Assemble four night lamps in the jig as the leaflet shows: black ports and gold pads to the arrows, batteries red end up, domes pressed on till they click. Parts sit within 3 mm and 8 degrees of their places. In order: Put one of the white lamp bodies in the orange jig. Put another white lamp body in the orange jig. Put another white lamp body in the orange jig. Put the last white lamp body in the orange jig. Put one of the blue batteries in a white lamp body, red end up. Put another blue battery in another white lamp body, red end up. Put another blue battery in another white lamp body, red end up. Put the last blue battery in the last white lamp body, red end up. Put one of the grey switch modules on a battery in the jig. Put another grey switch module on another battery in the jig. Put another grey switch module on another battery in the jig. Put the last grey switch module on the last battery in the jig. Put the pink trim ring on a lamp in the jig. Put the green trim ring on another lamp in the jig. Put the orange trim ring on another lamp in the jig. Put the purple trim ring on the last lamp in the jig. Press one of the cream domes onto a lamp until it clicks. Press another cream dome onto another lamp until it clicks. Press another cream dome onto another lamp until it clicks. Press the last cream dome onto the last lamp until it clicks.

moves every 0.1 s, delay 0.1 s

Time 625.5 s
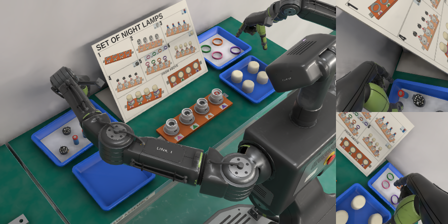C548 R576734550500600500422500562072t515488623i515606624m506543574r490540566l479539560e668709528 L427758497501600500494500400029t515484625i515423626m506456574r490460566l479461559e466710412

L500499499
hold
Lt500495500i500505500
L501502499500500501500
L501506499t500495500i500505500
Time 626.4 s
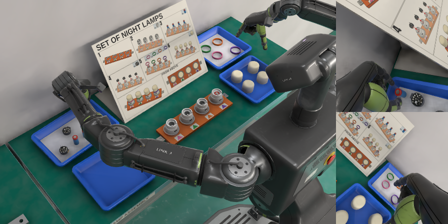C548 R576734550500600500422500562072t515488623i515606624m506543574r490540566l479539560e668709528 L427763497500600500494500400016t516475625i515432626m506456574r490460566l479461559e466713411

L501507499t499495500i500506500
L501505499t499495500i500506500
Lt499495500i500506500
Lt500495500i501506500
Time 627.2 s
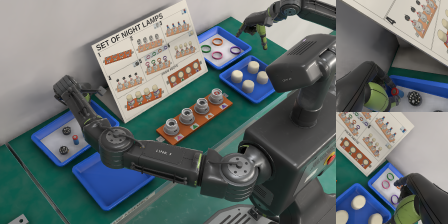C548 R576734550500600500422500562072t515488623i515606624m506543574r490540566l479539560e668709528 L427765497500600500494500400005t515469624i516440626m507456573r490460565l479461559e466714411

L505470496500501500500m500500497r500500497e500483494
L511465490500502500500i502512496m500500497r500500497l501499498
L522468481500504500500t501488497m500500497l501499498
L532476472500507500500m500500497r500500497l501499498
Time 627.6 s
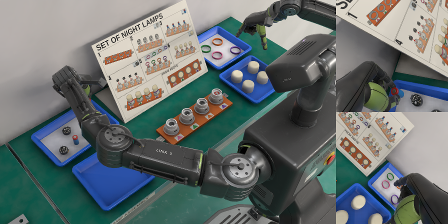C548 R576734550500600500422500562072t515488623i515606624m506543574r490540566l479539560e668709528 L432752493499600500491500400005t515468624i516441626m507456569r490460561l479460555e464706404

L538485467500508500500m500500497r500500497l500500498e496491454
L541492466500508500500e498494457
L544496469500509499500m500500497r500499498l500500498e501498460
L546497474499509499500e502501468
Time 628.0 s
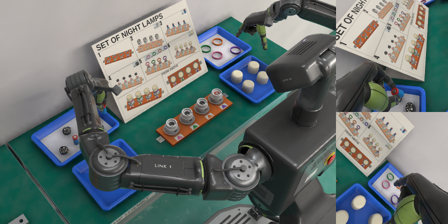C548 R576734550500600500422500562072t515488623i515606624m506543574r490540566l479539560e668709528 L449748479499600500479500402005t515468624i516441626m507456566r491460558l479460553e463704384

L550496482499508499500m500500497r499499498l500499498e503498476
L552497490500508499500
L553497499500509499500
L552497506500509499500m500499499r500498499
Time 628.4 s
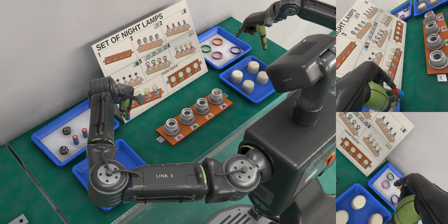C548 R576734550500600500422500562072t515488623i515606624m506543574r490540566l479539560e668709528 L471747474499600500467500406005t515468624i516441626m507456563r490459556l478459551e464703378

L552497512500508499500
L551498516500508499500e499491522
L549498519500508500500e500489529
L547497521500508500500e502488534
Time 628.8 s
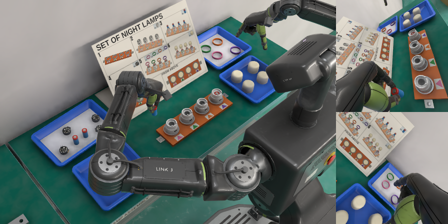C548 R576734550500600500422500562072t515488623i515606624m506543574r490540566l479539560e668709528 L492746481499600500456500410005t515468624i516441626m507455563r490457556l478459551e464700387

L548497523500508499500
L548498524500508499500
L547499524500509500500
L545500523501508500500e510493541
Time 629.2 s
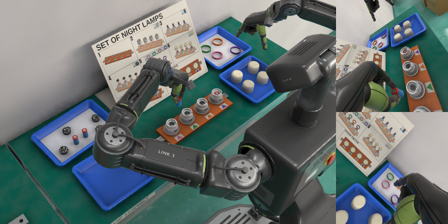C548 R576734550500600500422500562072t515488623i515606624m506543574r490540566l479539560e668709528 L513746491499600499445499417005t515468624i516441626m507455563r490457556l478459551e466696405

L541503521501506500500e512493538
L536506517500505500500e511496532
L525509511e508501523
L512510506501501499500e504503512
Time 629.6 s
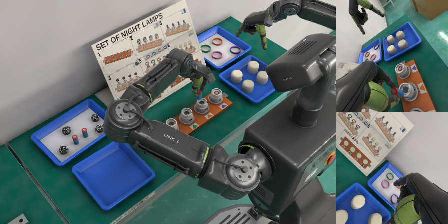C548 R576734550500600500422500562072t515488623i515606624m506543574r490540566l479539560e668709528 L529749499499600499439499421005t515468624i516441626m507455563r490457556l478459551e471694419

L504506501
L501501499
hold
L500499499
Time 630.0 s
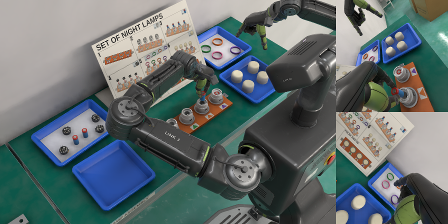C548 R576734550500600500422500562072t515488623i515606624m506543574r490540566l479539560e668709528 L530750500500600500439500421005t515468624i516441626m507455563r490457556l478459551e472695420

hold
L499501499
L499504500
L499507500
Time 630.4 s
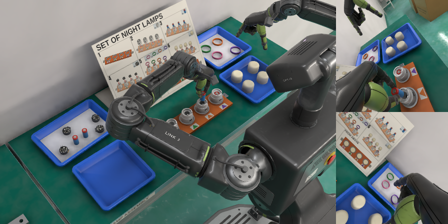C548 R576734550500600500422500562072t515488623i515606624m506543574r490540566l479539560e668709528 L530751500500600500439500421005t515468624i516441626m507455563r490457556l478459551e471695420

L500508499
L500509498
L500509498
L500508499
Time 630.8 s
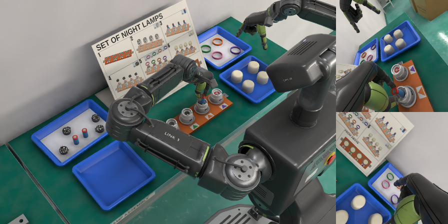C548 R576734550500600500422500562072t515488623i515606624m506543574r490540566l479539560e668709528 L530756500500600500439500421005t515468624i516441626m507455563r490457556l478459551e471697421

L500507499
L500505499
L500503499
hold
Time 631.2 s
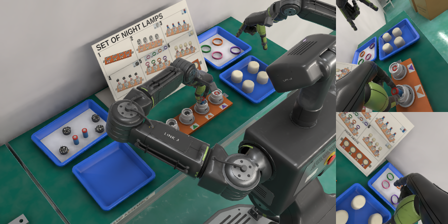C548 R576734550500600500422500562072t515488623i515606624m506543574r490540566l479539560e668709528 L530758500500600500439500421005t515468624i516441626m507455563r490457556l478459551e471699421

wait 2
L500500499t501494498i501506498
Lt501500500i500501500
Lt500502500i500498500
L500497498t500504500i500496500
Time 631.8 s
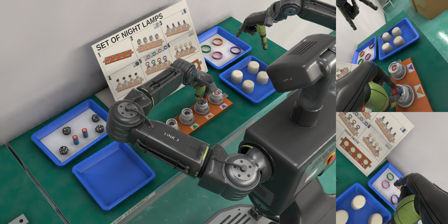C548 R576734550500600500422500562072t515488623i515606624m506543574r490540566l479539560e668709528 L530759501500600500439500421007t515470625i516440626m507455563r490457556l478459551e471699421

L498490498t499510500i499488500m500500502r500501502l500501501
L494483497t500515500i500483500m500503504r500503503l501503503
L481482492500498501500t500511500i500487500m500501505r500502506l500502505
L466485486500496500500m499500506r500501504e491496473
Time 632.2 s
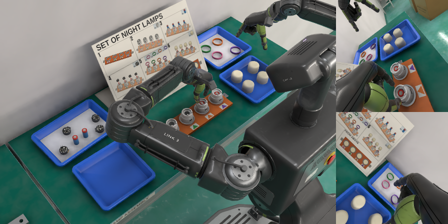C548 R576734550500600500422500562072t515488623i515606624m506543574r490540566l479539560e668709528 L528754500500600500439500421025t515481625i515426626m507457565r490459558l479461553e470697418

L455490482500494500500t500501500m499500506l500500502e489500465
L450495481500493500500m500500506r500500502l501500502e489505463
L450499481500493500500m500500504e491508465
L450499482500493500500r500500502e493508467
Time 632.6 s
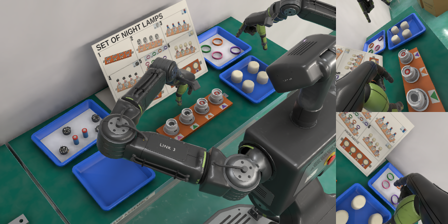C548 R576734550500600500422500562072t515488623i515606624m506543574r490540566l479539560e668709528 L508751493500600500446500416030t515484625i515422626m506457573r490460562l479461557e465699402

L449500481499492500500r500500502l500500502e495508469
L449499480500492500500r500500502e497507470
L450499480500493500500r500500502
L449499481500493501500l500500501
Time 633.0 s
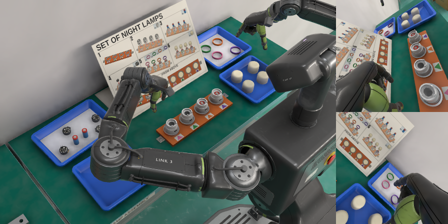C548 R576734550500600500422500562072t515488623i515606624m506543574r490540566l479539560e668709528 L486751485500600500456500410030t515484625i515422626m506456574r490460565l479461559e463703388

L449500482500493501500r500500501
L450500481500493500500
L450499481500493500500e501502486
L449499481500492501500
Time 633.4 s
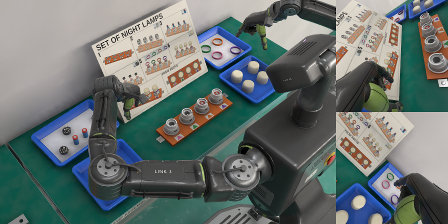C548 R576734550500600500422500562072t515488623i515606624m506543574r490540566l479539560e668709528 L464751477500600500466500406030t515484625i515422626m506456574r490460566l478461559e464706381

L450499481500492501500
L450500481500493500500
L450500482500493500500
L450501482500493501500e499500505
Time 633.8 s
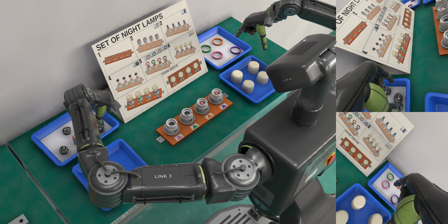C548 R576734550500600500422500562072t515488623i515606624m506543574r490540566l479539560e668709528 L441751469500600501477501403030t515484625i515422626m506456574r490460566l478461559e463708379

L455505483499494501500
L461507485500495501500
L474511489500497501500
L486511495
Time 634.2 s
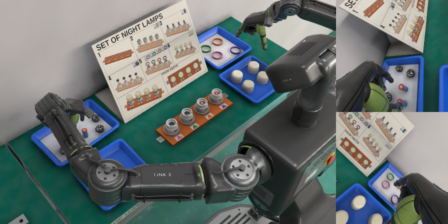C548 R576734550500600500422500562072t515488623i515606624m506543574r490540566l479539560e668709528 L423754463500600500485500401030t515484625i515422626m506456574r490460566l478461559e463709382

L495506498
L499501499500499500500
hold
hold
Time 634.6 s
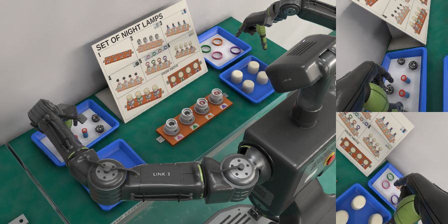C548 R576734550500600500422500562072t515488623i515606624m506543574r490540566l479539560e668709528 L420757462500600500486500401030t515484625i515422626m506456574r490460566l478461559e463710383

hold
hold
L502499500
hold
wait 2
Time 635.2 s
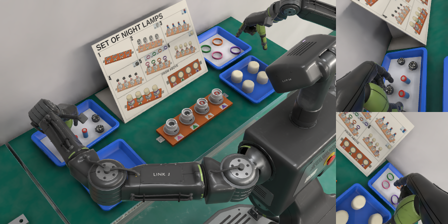C548 R576734550500600500422500562072t515488623i515606624m506543574r490540566l479539560e668709528 L421757462500600500486500401030t515484625i515422626m506456574r490460566l478461559e463710383

L501502500t500495500i499505500
L501506500500501500500
L501510500t500495500i500506500
L501512499t500495500i500507500
L501513499t500495500i500507500
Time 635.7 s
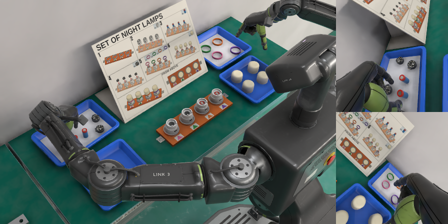C548 R576734550500600500422500562072t515488623i515606624m506543574r490540566l479539560e668709528 L421760462500600500485500401022t515479625i515428626m506456574r490460566l478461559e463712383

L500512499t500495500i500507500
L501509500t500495500i500507500
L501506500t500495500i501507500
Lt500495500i501507500
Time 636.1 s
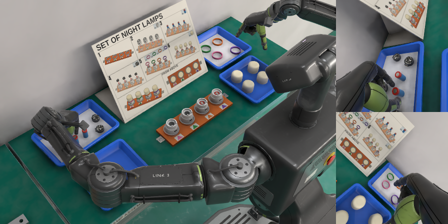C548 R576734550500600500422500562072t515488623i515606624m506543574r490540566l479539560e668709528 L421766462500600500485500401012t515473625i515436626m506456574r490460566l478461559e463714383

Lt500495500i501507500
Lt500494500i501507500
Lt500495499i500506498
Lt500491497i501509496m500500498r500500498l501499498
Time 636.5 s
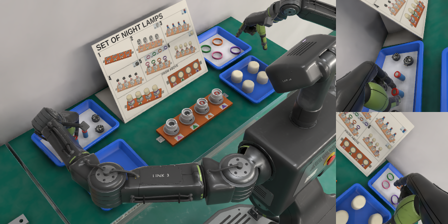C548 R576734550500600500422500562072t515488623i515606624m506543574r490540566l479539560e668709528 L421766463500600500485500401006t515470625i516441627m506456574r490460566l478461559e463714383

L501498499t501487495i502512494m500500497r500500497
L501490499m500500497l501499497
L501480500i502511496m500500497r500500497
L507469501500501500500m500500497r500500497l500500498e501486498
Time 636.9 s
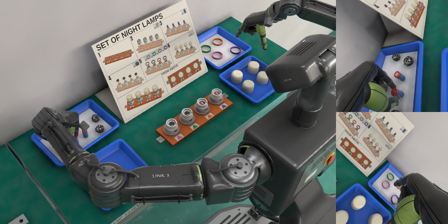C548 R576734550500600500422500562072t515488623i515606624m506543574r490540566l479539560e668709528 L421764462500600500485500401005t515469624i516442625m506456571r490460563l479460557e463713383

L516463504500503500500t502489497m500500497r500500497l500500498e501483497
L531467508500505500500e501485494
L545477511499507500500i502512496m500500497r500500497l500499498e502490491
L551487513499509500500e502495492
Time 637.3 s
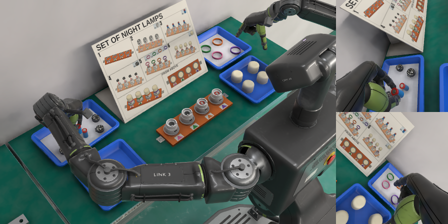C548 R576734550500600500422500562072t515488623i515606624m506543574r490540566l479539560e668709528 L430750465500600500480500402005t515469624i516442625m506456568r490460560l479460555e464707379

L553492514500509499500t501489497m500500497r500499497l500499498e501496496
L553495514500508499500e501495498
L555497513500509499500m500500497l500499498e501496499
L554496513501509500500m500499498r499499499e500496504
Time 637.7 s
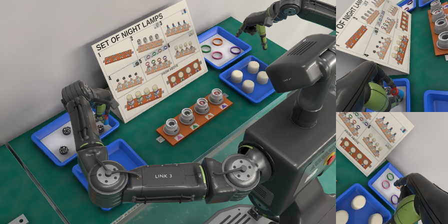C548 R576734550500600500422500562072t515488623i515606624m506543574r490540566l479539560e668709528 L453747471500600499467499405005t515469624i516442625m506456565r490459557l478459552e464705378

L553496513500509500500e500495507
L553496514500509499500
L553497513500508499500r500498499
L553497513501508499500
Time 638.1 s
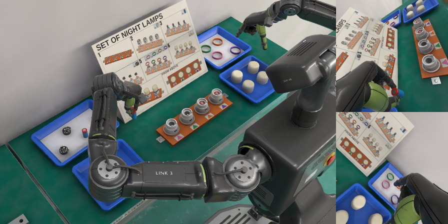C548 R576734550500600500422500562072t515488623i515606624m506543574r490540566l479539560e668710528 L476746477500600499455499411006t515469624i516442625m506455563r490458556l478458551e464703383

L553496513501509500500e500492520
L553497513500509500500e501490525
L553498513500508499500e503489529
L549502512500507499500
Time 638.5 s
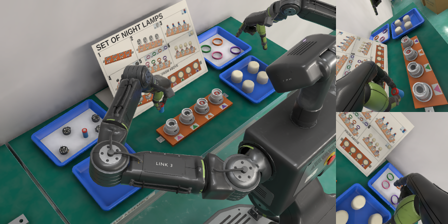C548 R576734550500600500422500562072t515488623i515606624m506543574r490540566l479539560e668709528 L499746483499600499444499417006t515469624i516442625m506455563r490457556l478458551e464699394

L543505510500506500500
L530509507
L516510503501501499500
L506506500
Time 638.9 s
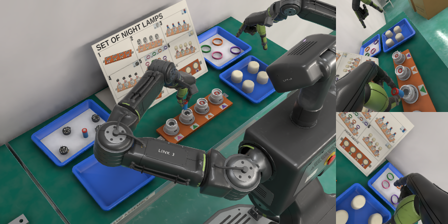C548 R576734550500600500422500562072t515488623i515606624m506543574r490540566l479539560e668709528 L515749487499600499438499421006t515469624i516442625m506455563r490457556l478458551e466698403

L501502498
hold
L500499499
hold
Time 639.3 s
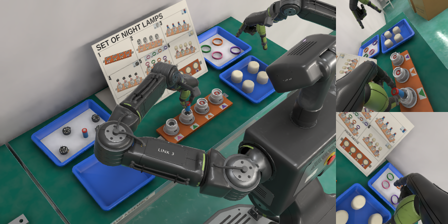C548 R576734550500600500422500562072t515488623i515606624m506543574r490540566l479539560e668709528 L516750487500600500438500421006t515469624i516442625m506455563r490457556l478458551e466698403

L499501500500500501500
L499504500
L499507500500500501500
L500508499
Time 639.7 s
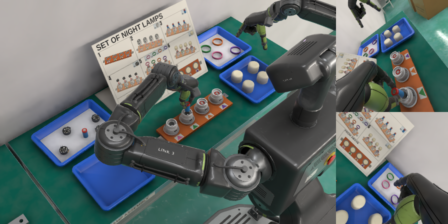C548 R576734550500600500422500562072t515488623i515606624m506543574r490540566l479539560e668709528 L516752488499600500438499421006t515469624i516442625m506455563r490457556l478458551e466699404

L500509499
L500509499
L500509499
L500508498e500501501
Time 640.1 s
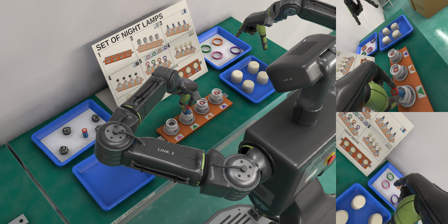C548 R576734550500600500422500562072t515488623i515606624m506543574r490540566l479539560e668709528 L516756488499600500438499421006t515469624i516442625m506455563r490457556l478458551e465701404

L500505498e500499500
L500502499
L500501499
hold
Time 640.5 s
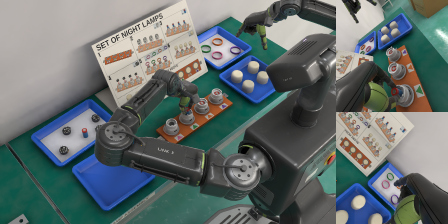C548 R576734550500600500422500562072t515488623i515606624m506543574r490540566l479539560e668709528 L516758488499600500438499421006t515469624i516442625m506455563r490457556l478458551e465701404

hold
hold
hold
L500499498
hold
L499499498
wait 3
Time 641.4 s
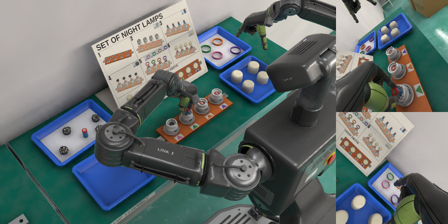C548 R576734550500600500422500562072t515488623i515606624m506543574r490540566l479539560e668709528 L516758488499600500438499421006t515469624i516442625m506455563r490457556l478458551e465701404

Lt501494499i501506499
L500500498t499500500i500501500
Lt500502500i500498500
L500497499t500504500i499496500
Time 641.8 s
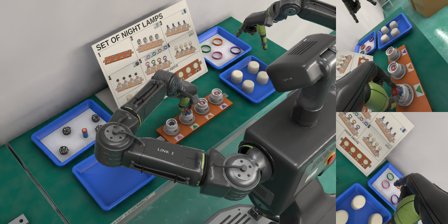C548 R576734550500600500422500562072t515488623i515606624m506543574r490540566l479539560e668709528 L516759488499600500438499421008t515471624i516440626m506455563r490457556l478458551e465701404

L499490499t500510499i499487499m500500502r500501502l500501501
L495484498t500515500i499482499m500501506r500504504l500500503
L481483495t500510500i499486499m500501504r500501505l500501504
L466485491500499500500i500493500m500501507r500501503l501503504
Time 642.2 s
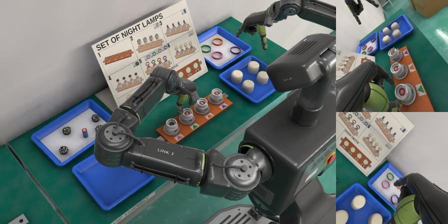C548 R576734550500600500422500562072t515488623i515606624m506543574r490540566l479539560e668709528 L512753487499600500438499421029t515484624i515424625m506456568r490459559l478459554e465700401

L455490489m500500505r500499505l501502505
L449495488500499500500m500500505e497507476
L448498488500499500500m500500503e498506479
L449499489500498500500r500500502l500500502e499505483
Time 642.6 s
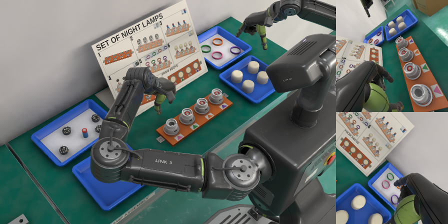C548 R576734550500600500422500562072t515488623i515606624m506543574r490540566l479539560e668709528 L491751483499600500440499420030t515484624i515422625m506456574r490459564l479461558e463703391

L449500489500498500500
L448500488r500501501
L448499488500499500500r500501501
L449500488500498500500
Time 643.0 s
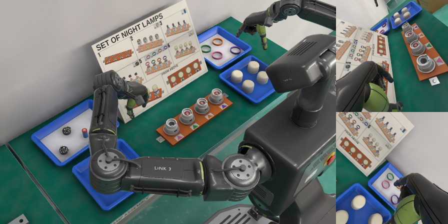C548 R576734550500600500422500562072t515488623i515606624m506543574r490540566l479539560e668709528 L468751478500600500441500419030t515484624i515422625m506456574r490459566l478461560e463707387

L449500488500498500500e500501501
L449500489500498501500
L448500489500498501500
L449503489
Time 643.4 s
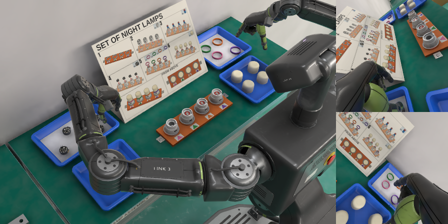C548 R576734550500600500422500562072t515488623i515606624m506543574r490540566l479539560e668709528 L446751474500600500444500417030t515484624i515422625m506456574r490460566l478461560e463708389

L454505490500499500500
L461508491
L473510494500499501500
L486511497
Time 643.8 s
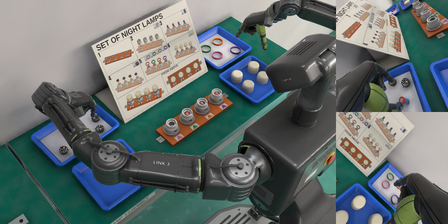C548 R576734550500600500422500562072t515488623i515606624m506543574r490540566l479539560e668709528 L429755470501600501445501417030t515484624i515422625m506456574r490460566l478461560e463711398

L495506498
L499502499
hold
hold
hold
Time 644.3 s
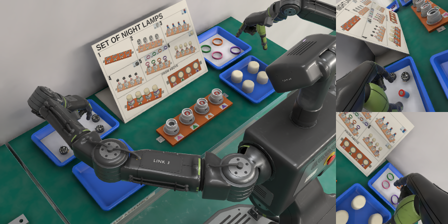C548 R576734550500600500422500562072t515488623i515606624m506543574r490540566l479539560e668709528 L427757470500600500445500416030t515484624i515422625m506456574r490460566l478461560e463712400

hold
L501498500
hold
hold
L501499499
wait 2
L501503499t500495500i500505500
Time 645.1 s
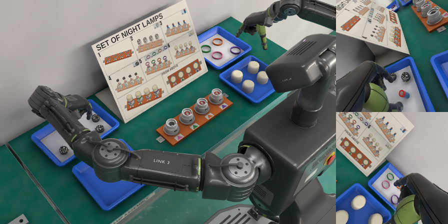C548 R576734550500600500422500562072t515488623i515606624m506543574r490540566l479539560e668709528 L427757470500600500445500416030t515484624i515422625m506456574r490460566l478461560e463712400

L502507499499500500500
L502510499i500505500
L501512500t500496500i500504500
Re500501500 L500513499t500496500i500504500e500503500
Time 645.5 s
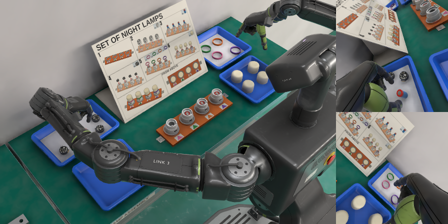C548 R576734550500600500422500562072t515488623i515606624m506543574r490540566l479539560e668709528 L428761470500600499445499416023t515480624i515427625m506456574r490460566l478461560e463714399

L501512499i500504500
L501508499t500496500i500504500
L501506499t500496500i500504500
Lt500496500i500504500
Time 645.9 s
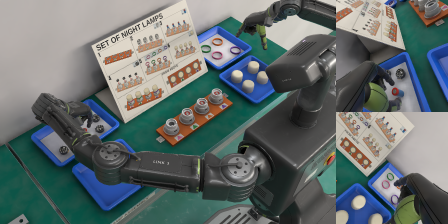C548 R576734550500600500422500562072t515488623i515606624m506543574r490540566l479539560e668709528 L428766470500600499445499416016t515475624i516432625m506456574r490460566l478461560e463715399

Lt500496500i500505500
Lt500496500i500505500
Lt500496500i500505500
Lt500496500i500505500
